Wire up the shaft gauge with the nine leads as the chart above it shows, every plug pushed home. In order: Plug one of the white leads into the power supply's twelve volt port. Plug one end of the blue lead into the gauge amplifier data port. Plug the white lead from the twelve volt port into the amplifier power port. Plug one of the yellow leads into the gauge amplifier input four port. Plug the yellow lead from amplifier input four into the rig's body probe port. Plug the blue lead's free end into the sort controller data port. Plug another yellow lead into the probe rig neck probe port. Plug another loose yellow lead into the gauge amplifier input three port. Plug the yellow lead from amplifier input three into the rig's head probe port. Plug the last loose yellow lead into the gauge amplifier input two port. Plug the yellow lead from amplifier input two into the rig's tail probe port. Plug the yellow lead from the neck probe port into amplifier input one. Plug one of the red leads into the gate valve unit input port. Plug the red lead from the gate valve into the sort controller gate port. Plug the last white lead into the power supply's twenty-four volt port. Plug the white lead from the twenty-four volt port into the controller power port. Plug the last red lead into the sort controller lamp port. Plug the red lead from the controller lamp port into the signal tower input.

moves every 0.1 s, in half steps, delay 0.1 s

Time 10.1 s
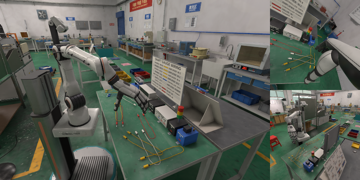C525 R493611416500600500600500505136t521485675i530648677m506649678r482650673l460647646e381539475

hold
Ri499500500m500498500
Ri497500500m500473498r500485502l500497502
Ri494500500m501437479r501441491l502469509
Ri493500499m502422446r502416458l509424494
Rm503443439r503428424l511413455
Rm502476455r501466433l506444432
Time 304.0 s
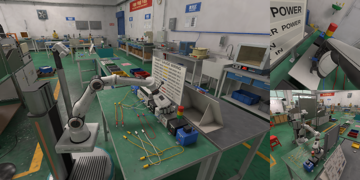C525 R567666487524595519551504414010t524544656i525590657m509561603r486557593l470555584e430595479

R484502521504512498500
R484500521504512498500
R485500519502514499500i500499500
R489500514502518499500
R493500508502522499500i500498500
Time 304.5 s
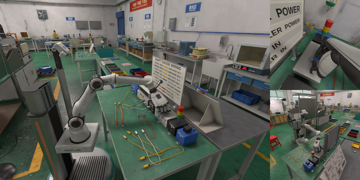C525 R564666492528595517539505408010t524544654i525590657m509562605r486557593l470555585e429595482

R496500504500524500500
R496500506500524500500t501504499i501496498m500500498r500500498l500501498
R494500505502524499500t501507498i501493497m500499495r500500496l501500496
R494500505501522497500t501507498r500500496l501501496
R496498502500514500500t500504499m500500495r500500496l501501496
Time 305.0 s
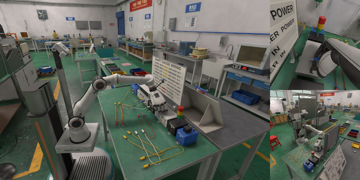C525 R563666494532594512520505402005t525547654i526586655m509561603r486557592l470556583e433598485

Rt500501500i500499500m500500495r500501496l501501496
R499498498500500500500t500499501i500500501r500501496
R499498498m500500496r500501496l500501497
Rt500500501m500502498r500502498
Rm500501501r500501500l500500501
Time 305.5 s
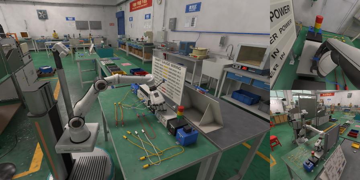C525 R563666494533594509514505401003t525549654i526585656m509561595r486558585l470557577e434600487

hold
Rm500499501l500500501
Rt500499500i500501500m500499499r500499499l500500499
Rt500498500i500502500
Rt500497500i500503500
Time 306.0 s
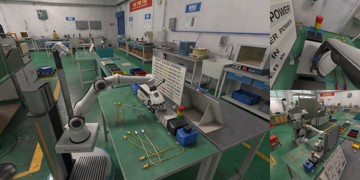C525 R563666494533594510514505401004t525548654i526585656m509561596r486558585l469557577e434600487

hold
hold
hold
hold
R493498495
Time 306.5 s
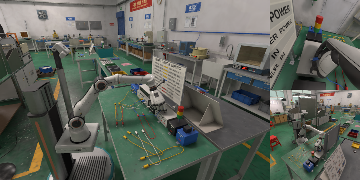C525 R563666494533594510514505401007t525546655i526588656m509561595r486558584l469557577e434600487

R489498492500502500500
R491498496500512500500
R496498500500522500500
R496500502499526498500
R496500502499528498500
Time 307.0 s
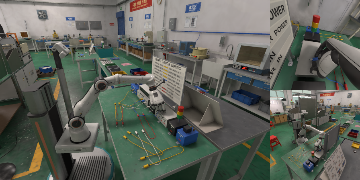C525 R562666493534594506503505400008t525546655i526588656m509561595r486558584l469557577e437602488

R497498504499528498500i499500500
R499498503499528498500
R499500503499528498500
R499500503500528500500
R498500501500528500500
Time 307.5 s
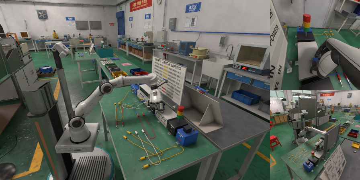C525 R561666494536593496477504403008t525545654i525588656m509561595r486558584l469557577e446612493

R498500501501526497500
R498500501499516498500
hold
hold
hold
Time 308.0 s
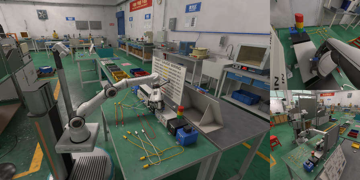C525 R561666494536593490462504407008t525545654i525588656m509561595r486558584l469557577e451619496

R496498500503508496500
R494498501503516492500
R494498501504520489500
R494498501504520491500
R494498501503520492500
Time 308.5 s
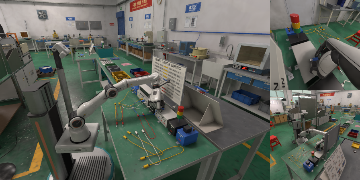C525 R561665494540591488454508412008t525545654i525588656m509561595r486558584l469557577e451620496

R493498499503520492500i501500500
R494498501503520492500
R494498501503518492500
R496500500502510495500
R496498497i499500499
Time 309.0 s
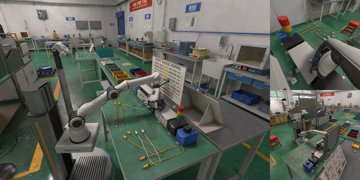C525 R560665495544588482439515423008t525545654i526588656m509561595r486558584l469557577e454625498

Rt500500499
R496498497500500500500
hold
hold
Ri500500501
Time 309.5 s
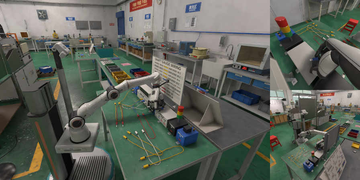C525 R560665495545588482438515423008t525545654i525588655m509561595r486558584l469557577e454625498

hold
hold
hold
R498500496498486505500
R498500496496472511500
